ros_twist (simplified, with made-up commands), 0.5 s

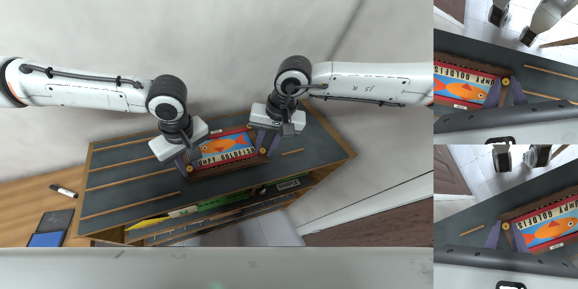R 436 -151 47, 0 0 -100, 27 96 0, 27. L 371 82 48, 0 0 -100, -63 78 -1, 27. Base. Head 0 54. Camera 143 0 487, 58 0 -81, 0 -100 0

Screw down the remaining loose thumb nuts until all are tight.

right_twist: {linear: {x: 0.000, y: 0.000, z: 0.000}, angular: {x: 0.00, y: 0.01, z: 2.23}}
right_gripper: {position: 0.027}
left_twist: {linear: {x: 0.001, y: 0.001, z: 0.000}, angular: {x: 0.00, y: 0.00, z: 2.22}}
left_gripper: {position: 0.027}
cmd_vel: {linear: {x: 0.000, y: 0.000}, angular: {z: 0.000}}
head: {pan: 0.00, tilt: 0.00}
